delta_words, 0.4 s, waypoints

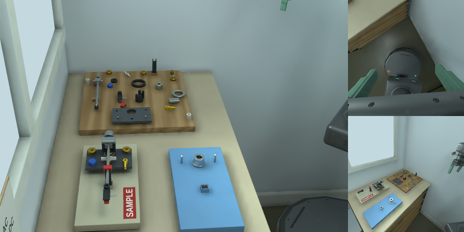R 423 506 1533, -3 100 2, 35 -1 94, 110. Base. Camera 888, 2 55 83, 100 -4 0

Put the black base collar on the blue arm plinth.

R left 21 up 56 near 56 ccw 6 tipleft 1
